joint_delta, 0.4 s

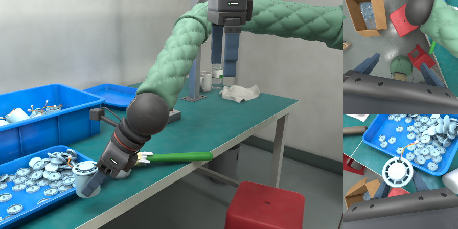R joints 100 7 -117 80 -118 61 -87, 952 135 821, 62 -5 -79, -9 -100 -1, 55. L joints 104 46 -84 113 105 -101 69, 682 171 1094, 0 0 -100, 0 -100 0, 110. Torso joints 555. Camera 811 760 1206, -6 -94 -34, -100 6 1

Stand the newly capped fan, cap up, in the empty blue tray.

R554542514523550544495488 L499500499500499501500500 T501
